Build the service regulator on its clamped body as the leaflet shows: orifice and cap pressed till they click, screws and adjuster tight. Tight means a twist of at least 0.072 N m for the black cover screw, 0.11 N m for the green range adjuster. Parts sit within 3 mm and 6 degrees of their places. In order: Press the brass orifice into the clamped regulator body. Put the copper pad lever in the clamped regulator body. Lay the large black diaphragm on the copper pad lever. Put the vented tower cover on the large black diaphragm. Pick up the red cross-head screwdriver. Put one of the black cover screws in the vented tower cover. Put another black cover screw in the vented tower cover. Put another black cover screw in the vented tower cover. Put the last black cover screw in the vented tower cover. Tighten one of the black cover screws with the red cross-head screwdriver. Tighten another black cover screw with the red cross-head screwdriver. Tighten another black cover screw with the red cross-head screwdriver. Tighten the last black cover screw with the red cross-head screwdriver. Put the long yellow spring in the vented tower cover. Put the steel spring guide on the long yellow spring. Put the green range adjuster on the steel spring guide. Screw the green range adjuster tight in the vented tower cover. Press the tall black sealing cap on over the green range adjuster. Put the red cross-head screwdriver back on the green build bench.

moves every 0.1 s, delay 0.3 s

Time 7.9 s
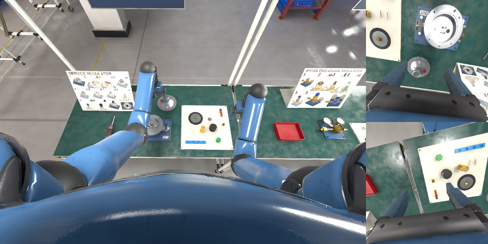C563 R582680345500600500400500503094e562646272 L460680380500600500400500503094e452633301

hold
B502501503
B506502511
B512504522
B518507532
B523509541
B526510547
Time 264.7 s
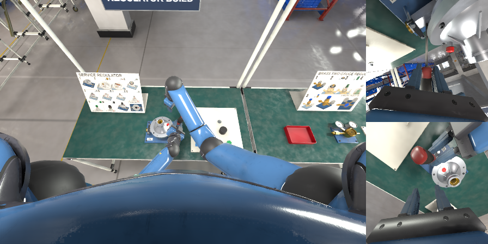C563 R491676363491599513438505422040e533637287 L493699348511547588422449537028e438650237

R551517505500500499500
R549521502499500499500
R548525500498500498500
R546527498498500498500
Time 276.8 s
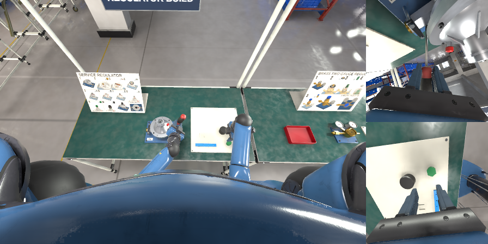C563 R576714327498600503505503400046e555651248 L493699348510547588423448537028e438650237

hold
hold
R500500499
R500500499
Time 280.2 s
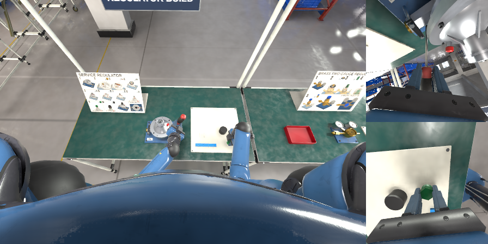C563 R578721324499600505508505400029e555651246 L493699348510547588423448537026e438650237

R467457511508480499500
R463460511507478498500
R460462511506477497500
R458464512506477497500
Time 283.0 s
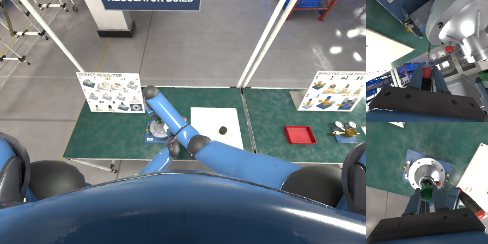C563 R465684347500600500589500545029e517631286 L493699348510547588423448537026e438650237

R500500500
hold
R500500500
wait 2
R500507500
R500513500
R500513500
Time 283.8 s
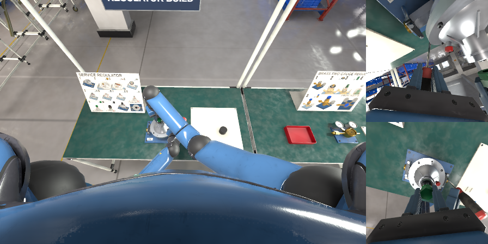C563 R466684348500600500589500545029e517631287 L493699348510547588423448537026e438650237

R500510500
R500507500
R500506500500504500500
R500503500500523500500
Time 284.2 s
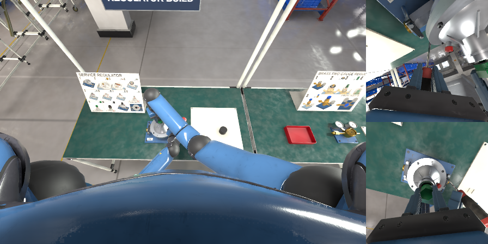C563 R465690348500600500589500545029e517631287 L493699348510547588423448537026e438650237

R501501500500543500500
R501501500500552500500
R501501500500554500500
R501501499500554500500
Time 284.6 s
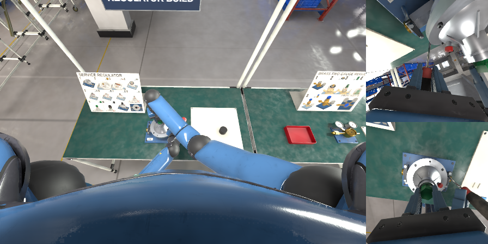C563 R465691348500600500599500512029e517631287 L493699348510546588423448537026e438650237

R501501499500554500500
R501501499500554500500
R500501499500554500500
R500501500500554500500
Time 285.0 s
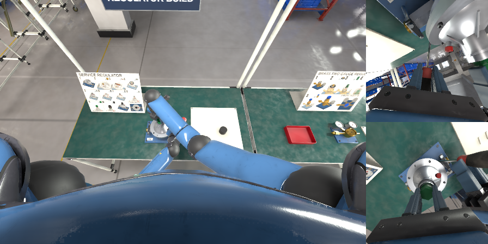C563 R466691348500600500576500435029e517631287 L493699348510547588423448537026e438650237

R500501500500554500500
R500501500500554500500
R500501500500554500500
R500501500500554500500
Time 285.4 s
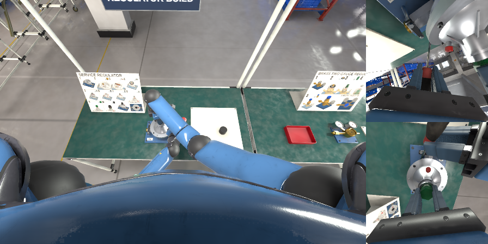C563 R466691348500600500504500400029e517631287 L493699348510547588423448537026e438650237

R500501500501554500500
R500501500501554500500
R500501501500555500500
R500501501500554500500
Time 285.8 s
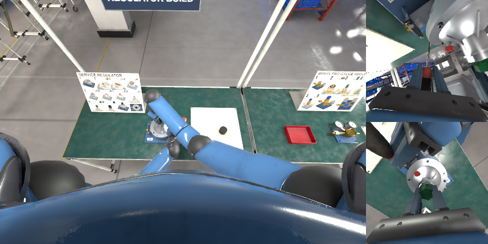C563 R466691347500600500422500437029e517632287 L493699348510547588423448537026e438650237

R500501501501554500500
R500501501500554500500
R500501501500554500500
R500501501500554500500
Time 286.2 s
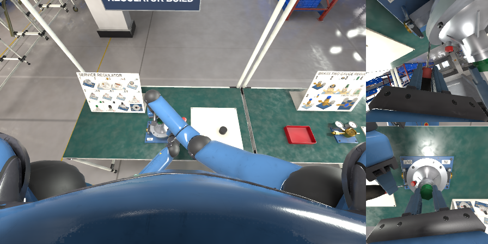C563 R465692347500600500400500505029e517632287 L493699348510546588423448537026e438650237

R501501501500554500500
R501501501500554500500
R501501501500554500500
R501501501500554500500
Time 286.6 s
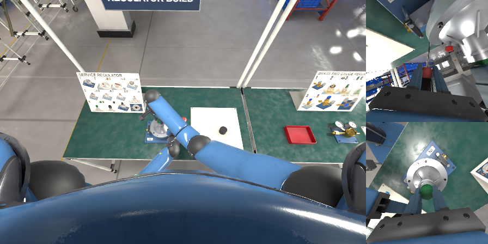C563 R465692348500600500436500577029e517631287 L493699348510547588423448537026e438650237

R501501501500554500500
R501501501500554500500
R501501500500550500500
R501501500500531500500
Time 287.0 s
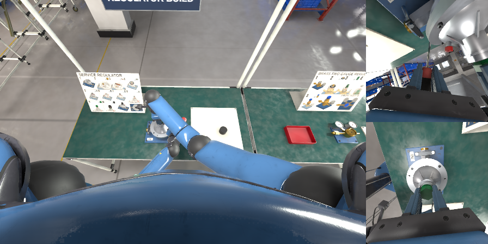C563 R465692348500600500514500599029e517631287 L493699348510547588423448537026e438650237

R501501500500511500500
hold
hold
R501501500500499500515
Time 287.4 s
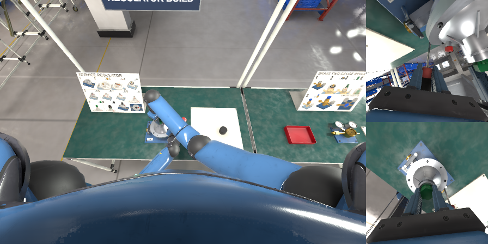C563 R465692348500600500559500581029e517631287 L493699348510547588423448537026e438650237

R501501500500499500512
hold
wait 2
R500499500500500500500
R500499500500496500500
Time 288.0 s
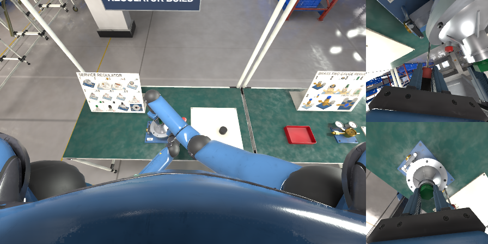C563 R465692348500600500559500581041e517631287 L493699348510547588423448537026e438650237

R500499499500478500500
R500499499500458500500
R500500500500449500500
R500500500500448500500
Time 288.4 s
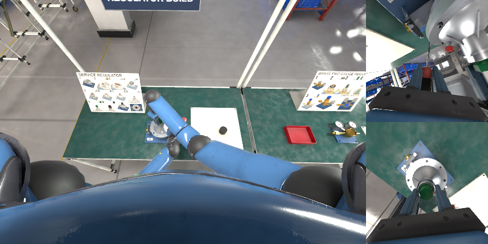C563 R466692348500600500553500585041e517631287 L493699348510547588423448537026e438650237

R500499500500448500500
R500499499500447500500
R500500499500447500500
R500500500500448500500
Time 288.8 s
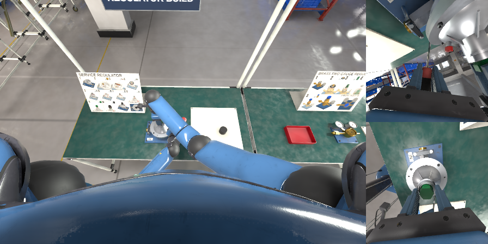C563 R466692348500600500479500598041e517631287 L493699348510547588423448537026e438650237

R500499500500448500500
R500499500500448500500
R500500500500448500500
R500500500500447500500
